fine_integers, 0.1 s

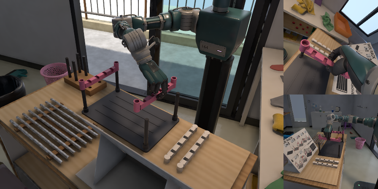R 539 -11 992, 0 -1 -100, 8 100 -1, 14, tips 15 31 124, 24 61 125, 7 61 125, -10 43 56, -22 42 51. Base. Camera 1190 411 1536, -65 -49 -58, -62 79 2
53937,-1145,99202,-1334,-31362,126,1449,1504,3115,12408,2353,6073,12477,673,6056,12507,-986,4319,5607,-2186,4166,5104,0,0,0

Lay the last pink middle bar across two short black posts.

53412,1626,98750,-237,-31358,-16,0,1705,5305,11614,2225,5093,12135,587,4961,12008,-996,4343,5597,-2151,4165,5099,0,-13,-1
